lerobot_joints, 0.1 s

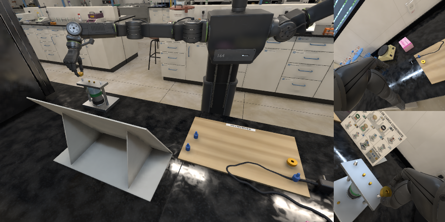R joints 88 103 -80 45 116 -76 -59, 256 -768 1088, 0 0 -100, 100 -2 0, 15, tips 13 19 105, 13 54 106, 5 38 53, -9 36 47, -18 35 43. L joints -6 117 29 121 99 -66 46, 443 290 1239, 0 0 -100, -100 0 0, 81, tips 13 10 103, 18 -89 104, 3 -90 105, -11 -90 102, -24 -88 86. Torso joints 772. Base. Camera 993 -233 1424, -79 -11 -60, -11 99 -5
{"right_j1.pos": 88.0, "right_j2.pos": 102.9, "right_j3.pos": -80.4, "right_j4.pos": 44.9, "right_j5.pos": 116.3, "right_j6.pos": -75.8, "right_j7.pos": -59.4, "right_grip.pos": 18, "right_thumb_x.pos": 12.9, "right_thumb_y.pos": 18.7, "right_thumb_z.pos": 104.6, "right_index_x.pos": 12.5, "right_index_y.pos": 54.5, "right_index_z.pos": 105.5, "right_middle_x.pos": 5.5, "right_middle_y.pos": 37.7, "right_middle_z.pos": 52.8, "right_ring_x.pos": -8.8, "right_ring_y.pos": 35.5, "right_ring_z.pos": 46.7, "right_little_x.pos": -18.3, "right_little_y.pos": 34.7, "right_little_z.pos": 42.8, "left_j1.pos": -5.8, "left_j2.pos": 117.5, "left_j3.pos": 29.3, "left_j4.pos": 121.4, "left_j5.pos": 99.2, "left_j6.pos": -65.8, "left_j7.pos": 46.0, "left_grip.pos": 100, "left_thumb_x.pos": 12.6, "left_thumb_y.pos": 10.3, "left_thumb_z.pos": 103.3, "left_index_x.pos": 17.7, "left_index_y.pos": -89.0, "left_index_z.pos": 104.3, "left_middle_x.pos": 3.4, "left_middle_y.pos": -89.5, "left_middle_z.pos": 105.3, "left_ring_x.pos": -10.6, "left_ring_y.pos": -90.1, "left_ring_z.pos": 102.1, "left_little_x.pos": -23.7, "left_little_y.pos": -87.9, "left_little_z.pos": 85.7, "t1.pos": 772.5, "forward.pos": 0.0, "left.pos": 0.0, "turn_left.pos": 0.0}

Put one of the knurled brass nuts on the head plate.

{"right_j1.pos": 88.5, "right_j2.pos": 103.0, "right_j3.pos": -81.9, "right_j4.pos": 44.8, "right_j5.pos": 117.9, "right_j6.pos": -75.3, "right_j7.pos": -59.9, "right_grip.pos": 0, "right_thumb_x.pos": 13.8, "right_thumb_y.pos": 37.6, "right_thumb_z.pos": 99.7, "right_index_x.pos": 15.6, "right_index_y.pos": 35.7, "right_index_z.pos": 98.6, "right_middle_x.pos": 5.5, "right_middle_y.pos": 37.3, "right_middle_z.pos": 53.0, "right_ring_x.pos": -9.0, "right_ring_y.pos": 35.7, "right_ring_z.pos": 46.4, "right_little_x.pos": -17.7, "right_little_y.pos": 33.9, "right_little_z.pos": 43.7, "left_j1.pos": -5.8, "left_j2.pos": 117.5, "left_j3.pos": 29.3, "left_j4.pos": 121.4, "left_j5.pos": 99.2, "left_j6.pos": -65.8, "left_j7.pos": 46.0, "left_grip.pos": 100, "left_thumb_x.pos": 12.6, "left_thumb_y.pos": 10.3, "left_thumb_z.pos": 103.3, "left_index_x.pos": 17.7, "left_index_y.pos": -89.0, "left_index_z.pos": 104.3, "left_middle_x.pos": 3.4, "left_middle_y.pos": -89.5, "left_middle_z.pos": 105.3, "left_ring_x.pos": -10.6, "left_ring_y.pos": -90.1, "left_ring_z.pos": 102.1, "left_little_x.pos": -23.7, "left_little_y.pos": -87.9, "left_little_z.pos": 85.7, "t1.pos": 772.5, "forward.pos": 0.0, "left.pos": 0.1, "turn_left.pos": 0.0}
